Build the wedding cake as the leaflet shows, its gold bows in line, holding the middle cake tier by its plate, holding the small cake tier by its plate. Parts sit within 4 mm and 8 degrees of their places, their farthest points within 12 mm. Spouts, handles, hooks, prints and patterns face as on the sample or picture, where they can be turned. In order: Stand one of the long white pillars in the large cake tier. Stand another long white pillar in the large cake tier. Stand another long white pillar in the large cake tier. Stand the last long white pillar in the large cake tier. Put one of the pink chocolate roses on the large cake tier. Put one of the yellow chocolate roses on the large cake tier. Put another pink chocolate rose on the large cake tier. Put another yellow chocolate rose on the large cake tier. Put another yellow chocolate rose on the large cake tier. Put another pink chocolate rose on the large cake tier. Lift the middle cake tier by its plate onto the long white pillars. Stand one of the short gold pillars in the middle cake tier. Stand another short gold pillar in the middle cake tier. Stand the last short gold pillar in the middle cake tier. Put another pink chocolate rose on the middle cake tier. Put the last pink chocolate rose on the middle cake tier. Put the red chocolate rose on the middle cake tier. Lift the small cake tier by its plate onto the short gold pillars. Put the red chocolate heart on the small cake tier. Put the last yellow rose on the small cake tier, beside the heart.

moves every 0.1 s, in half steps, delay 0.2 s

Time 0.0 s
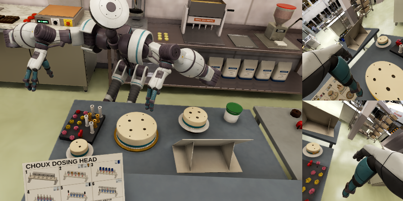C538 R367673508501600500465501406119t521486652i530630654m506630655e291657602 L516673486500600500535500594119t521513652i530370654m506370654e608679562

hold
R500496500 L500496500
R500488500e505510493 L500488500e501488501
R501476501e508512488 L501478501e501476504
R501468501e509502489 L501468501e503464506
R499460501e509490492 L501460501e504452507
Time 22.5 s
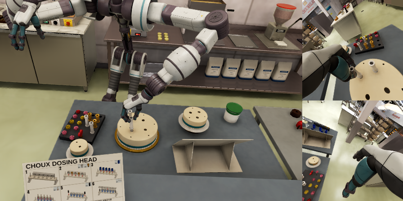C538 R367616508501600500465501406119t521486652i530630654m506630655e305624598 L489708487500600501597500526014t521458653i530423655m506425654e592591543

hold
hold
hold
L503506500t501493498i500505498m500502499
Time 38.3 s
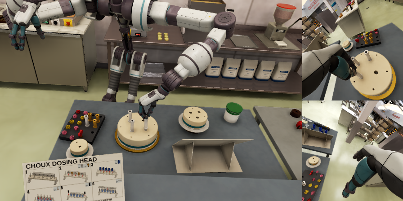C538 R367616508501600500465500406119t521486652i530630654m506630655e305624598 L509704492499600501594500534000t522452653i530435655m505435654e609598564

L506536497t501494498i500505498m501502499
L506536497t500497499i500503499m500501500
L507538499i500502500m500501500
Lt501494498i500502500
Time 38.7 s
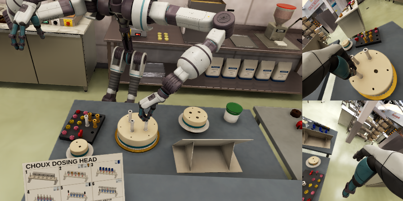C538 R366616509501600500465500406119t521486652i530630654m506630655e305624598 L509708491499600501594501534000t521452653i530438654m506437653e607597562

L510528502
L508510503
L507502505
hold
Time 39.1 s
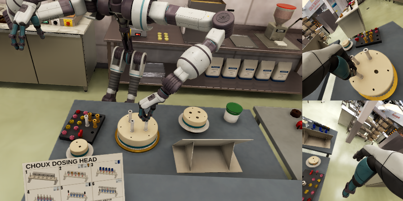C538 R366616509501600500465501406119t521486652i530630654m506630655e305624598 L509708491499600501594501534000t521453653i530440654m506439653e607597561

hold
hold
L501504501
hold
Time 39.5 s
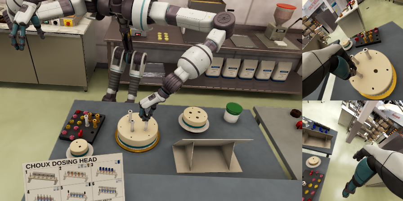C538 R367616508501600500465500406119t521486652i530630654m506630655e305624598 L510708491499600501594501534000t521452653i530438654m506438654e608597562

R507512499t500503501i500497501m500497500e495492507 L501498501t501496499i500501499m500498500
R520532498500496500500t500506501i500493501m500493500e486480518 L501488501t501503500i500491501m500491501
R531558499500494500500t500509501i500490501m500490500e483476523 L506470503t501512500i500485501m500484500
R541578498500492500500t500510500i500490500m500489500e492502515 L514454504t500515500i500484501m500484500
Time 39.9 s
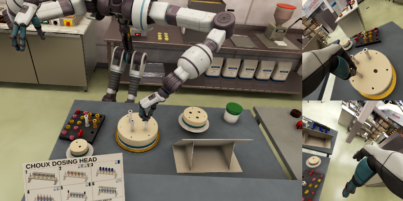C538 R368618508501600500466501406119t521488652i530628654m506628654e304624599 L510707491499600501594500534000t521452653i530437654m506437654e608597563

R547588498500492500500t500510500i500491500m500489500e503532503 L530442503500498500500i500488499m500488500
R548590497500492500500t500511500i500491500m500490500e509546498 L548434500500496500500t500505500m500494501e540598586
R550590495499492499500t500511500i500490500m500490500e511548498 L562430500500496500500i500497500e531606588
R551588497499490499500t500511500i500490500m500490500 L571422501500496500500e520592579
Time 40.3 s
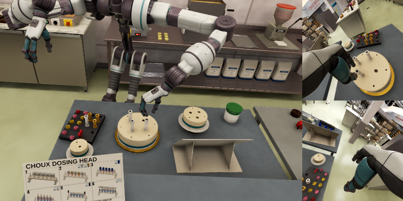C538 R376635508500600501471501404093t522501653i530614655m506614654e303624601 L514697492499600501594500535026t521466653i530420655m506419654e613605572

R550594498501490499500t500511500i500490500m500489500 L575422502501494499500e511572563
R547594498500492500500t500511500i500490500m500489500 L575422500e506554548
R548594497500492500500t500510500i500489500m500489500 L575422500501496499500e502538536
R551594497500490500500t500509500i500489500m500489500 L577422498501496499500e503526530
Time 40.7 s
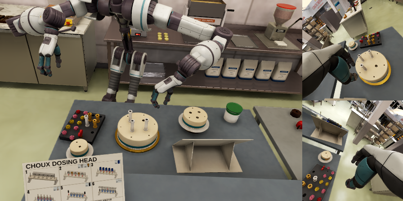C538 R387654507500600501478501403066t521515653i530601655m506601655e306634600 L529680492499600500592501538028t521466653i530418655m506418655e618626590

R551596497499490499500t500509500i500489500m500489500e527564497 L572430502501496499500e500518521
R550592495499492499500t500509500i500494500m500495500e531568499 L559440500501496499500
R550596498500492500500t500508500i500494500m500495500 L543458499
R551592497500490500500t500501499i500496499m500498499 L520478498
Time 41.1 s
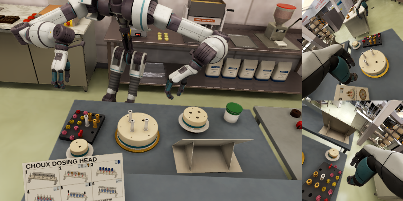C538 R398674506500600501484501401040t521527653i530587655m506587655e310645599 L545665492499600500591501541028t521466653i530418655m506418655e618633597

R551594497500490500500t501511497i500488497m500493498
R550592495499490499500t500501500i500499500m500498500e528546499
R548594497499492499500t500503500i500499500e527544500
R550594498499492499500t501513497i500492498m500496499e531544499
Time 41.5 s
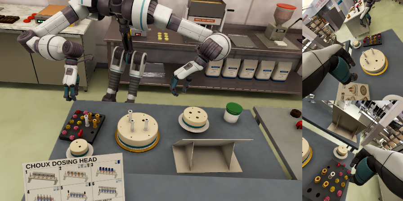C538 R409694506500600501491501400024t522536652i530578653m506582653e317658598 L549661492500600500591500541028t521466653i530418655m506418655e618634598

R547586498499492499500t500499501i500502501m500500501
R538570498499492499500i500505501
R527550500t499492502m500503501 L500500500
R513524499499498501500m500501500
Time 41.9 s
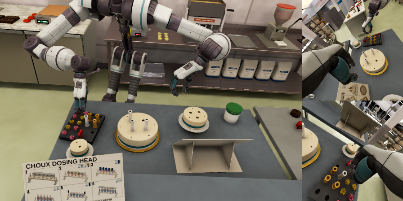C538 R419713505501600501498501400019t522539652i530578654m506581654e324667598 L549661492500600500591500541028t521466653i530418655m506418655e618633597

hold
hold
hold
R499522501
R499542501
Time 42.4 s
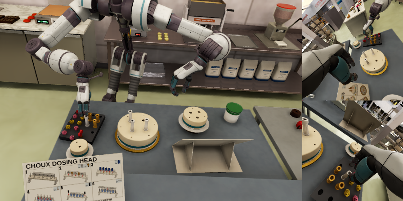C538 R422718505500600500499500400027t522534653i530582654m506582655e327671598 L549661492500600500591500541028t521466653i530418655m506418655e618633597

R500548503e504514510
R500536500
R501520499
hold
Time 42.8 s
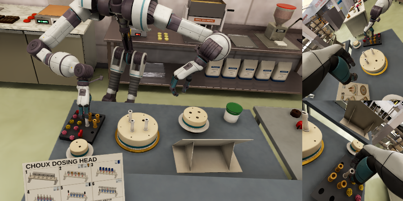C538 R422725506500600501499501400028t522534653i530582654m506582655e327673600 L549661492500600500591500541028t521466653i530418655m506418655e618634597

hold
hold
Rt500502500i500499500m500498500
Rt500505500i500496500m500495500
Rm500495500
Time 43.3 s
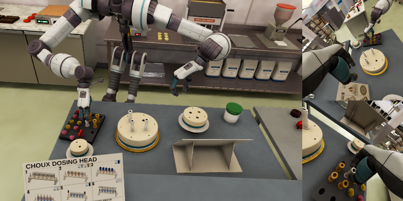C538 R422727506500600500499500400027t522534653i530582654m506582655e328674600 L549661492500600500591500541028t521466653i530418655m506418655e618633597

Rt500504500i500496500m500495500
Rt500504500i500496500m500495500
Rt500499500i500496500m500499500
Ri500495500
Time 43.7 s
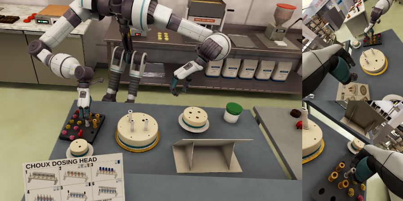C538 R422727506500600500499500400018t522539653i530578654m506577655e328674600 L549661492500600500591500541028t521466653i530418655m506418655e618633597

Ri500495500
Rt500505499i500499499m500497499
Rt501510498i500498499m500496499
R500496500t501509498i500499499m500497499
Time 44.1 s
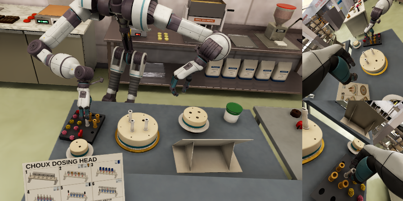C538 R422727506500600500499500400017t522537653i530573655m506576655e328674600 L549661492500600500591500541028t521466653i530418655m506418655e618633597

R500474500t500508498i500497499m500497499
R501448501t500508498i500496498m500496498
R510422505t500509498m500495498e494470478
R524406511i500496499e500466467
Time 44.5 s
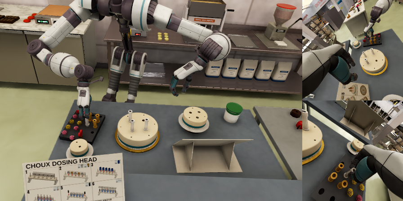C538 R422724506500600500499500400014t522540653i530574654m506576655e328674600 L549661492500600500591500541028t521466653i530418655m506418655e618633597

R547410519t500510497e516476458
R568428530t500511497i499495499m501494498e532492452
R585446537t500512497i499494498e548502449
R590458540t500512496m501493497e558508448
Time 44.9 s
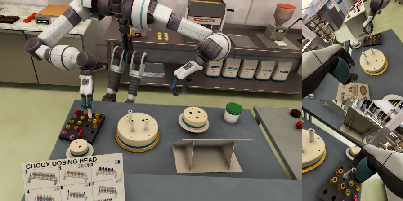C538 R429706509500600500499500400013t522541653i530573654m505576655e328668594 L549661492500600501591500541028t521466653i530418655m506418655e618633597

R597470539i500493498e568512447
R600478536e578514446
R603476528e586512444
R604476517e592508444
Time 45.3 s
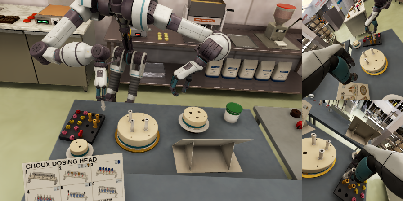C538 R446698516500600500499500400012t522541653i530573654m506576655e340669583 L549661492500600501591500541028t521466653i530418655m506418655e618633597

R606478504e598502444
R607478493e600496447
R606478483e602490451
R603478474e600486456
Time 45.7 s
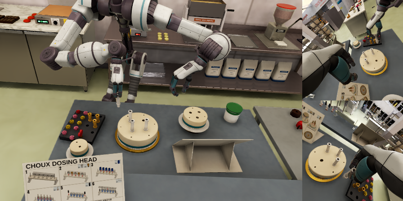C538 R471692520500600501499501400012t522541653i530572654m506575655e360671571 L549661492500600501591500541028t521466653i530418655m506418655e618633597

R602486470t500511497i499495498e589466449
R599498467t500512497e572432440
R591524466i500494498e555414442
R577548471e546436461
